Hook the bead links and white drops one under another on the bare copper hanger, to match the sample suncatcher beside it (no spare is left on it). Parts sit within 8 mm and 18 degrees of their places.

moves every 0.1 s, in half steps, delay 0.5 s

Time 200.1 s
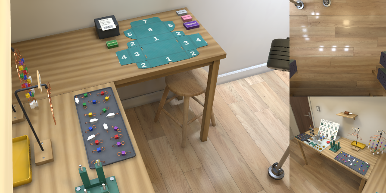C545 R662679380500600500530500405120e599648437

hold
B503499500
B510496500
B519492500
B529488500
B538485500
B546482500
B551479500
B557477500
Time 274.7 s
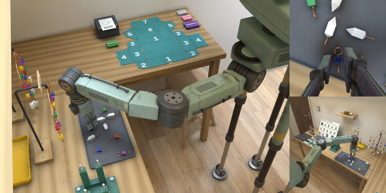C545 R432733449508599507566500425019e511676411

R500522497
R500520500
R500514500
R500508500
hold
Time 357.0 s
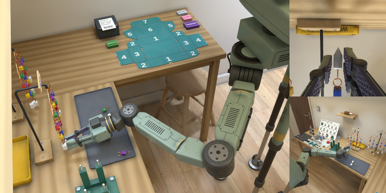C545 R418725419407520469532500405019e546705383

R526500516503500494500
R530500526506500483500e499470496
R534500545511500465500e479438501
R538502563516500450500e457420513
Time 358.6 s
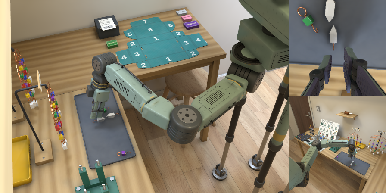C545 R438728459479598495539504408019e519682400

R503514506501490499500
R501510501
R500506500
hold
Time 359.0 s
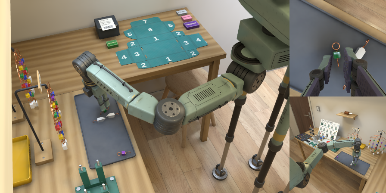C545 R443731473512598514574501433019e509687413

hold
hold
R500506500
R500512497
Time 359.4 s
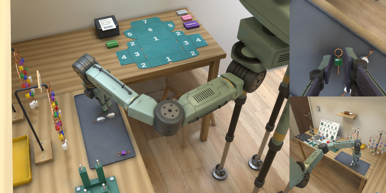C545 R443734474513598516579500438019e508690413

R500520497
R501522499
R501520499
R499514499
R499508499
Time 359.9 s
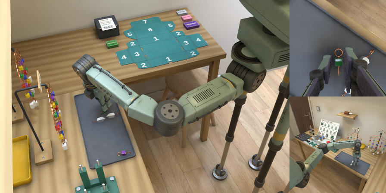C545 R443734474513598516579500438019e508690413

R500504500
hold
hold
R500500500500498500490
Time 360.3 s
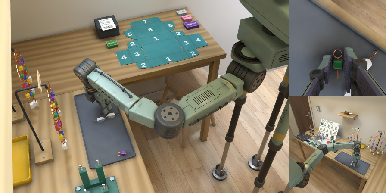C545 R443739474513598516579500438019e509692413

hold
hold
hold
hold
hold
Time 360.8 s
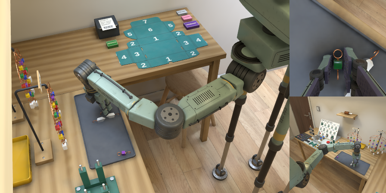C545 R443739474513598516579500438019e509693413

R500498500500500500496
R500498500500500500504
R500494500
R499484499500504500500
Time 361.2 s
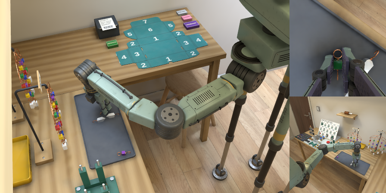C545 R443739474512598516579500439013e509693412

R497472494499510501500
R492466486494528511500e500472497
R485468473488548522500e510464488
R477472455479560539500e522460471
R472476444469558551500e538466453
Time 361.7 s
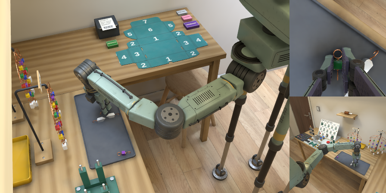C545 R443739474512598516579500439013e509693412

R468476437463548563500
R468482437464530564500
R468484434468516568500
R467484433474504571500e565500441
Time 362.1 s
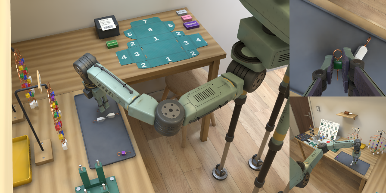C545 R441732471507599510565503424013e509687412

R467484433477500574500
R464484432478500573500
R462488437480500569500
R462490439480500566500
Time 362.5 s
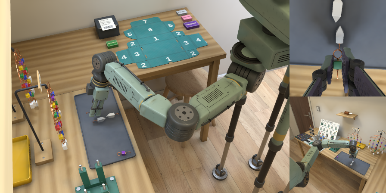C545 R435728458465593488534501406013e519682401

R469492455484500550500e526550487
R476494465489500535500e514534495
R484498480494498520500e504520499
R488502490
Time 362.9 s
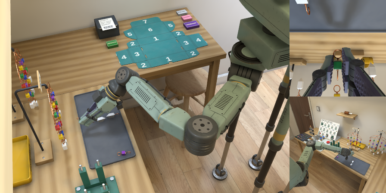C545 R428724443424560475531500405013e532685389

R490498495
hold
hold
hold
